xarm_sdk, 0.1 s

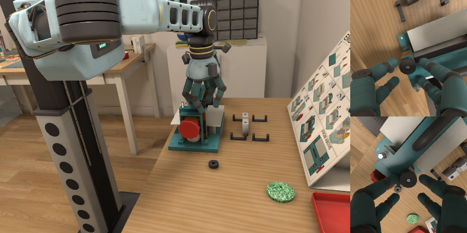R 432 -101 944, 0 0 -100, 71 70 0, 33, tips 18 -24 131, 19 25 131, -19 24 131, -19 -24 131. L 408 84 944, 0 0 -100, -35 -94 0, 33, tips 19 24 131, 19 -24 131, -19 -24 131, -19 24 131. Base. Camera 546 -757 1257, -26 85 -46, 96 24 -10
right.set_servo_cartesian([432.4, -101.5, 944.2, 180.0, 0.2, 134.4])
right.set_gripper_position(249)
right.move_thumb(18.4, -24.4, 130.9)
right.move_index(18.6, 24.5, 131.2)
right.move_middle(-18.6, 24.1, 131.1)
right.move_ring(-18.6, -24.3, 131.1)
left.set_servo_cartesian([408.4, 83.8, 944.4, -180.0, -0.1, -20.4])
left.set_gripper_position(248)
left.move_thumb(18.6, 24.4, 131.4)
left.move_index(18.6, -24.4, 131.0)
left.move_middle(-18.6, -24.2, 130.8)
left.move_ring(-18.6, 23.9, 130.9)
base.move(0.0, 0.0, 0.0)

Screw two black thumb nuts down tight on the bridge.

right.set_servo_cartesian([434.8, -98.1, 944.8, 180.0, 0.1, 147.4])
right.set_gripper_position(180)
right.move_thumb(18.4, -19.4, 130.9)
right.move_index(18.6, 20.2, 131.2)
right.move_middle(-18.6, 19.6, 131.1)
right.move_ring(-18.6, -19.8, 131.1)
left.set_servo_cartesian([402.2, 83.5, 944.8, -180.0, -0.1, -7.3])
left.set_gripper_position(172)
left.move_thumb(18.6, 18.4, 131.4)
left.move_index(18.6, -20.0, 130.9)
left.move_middle(-18.6, -20.6, 130.8)
left.move_ring(-18.6, 19.4, 130.9)
base.move(0.1, 0.1, 0.0)
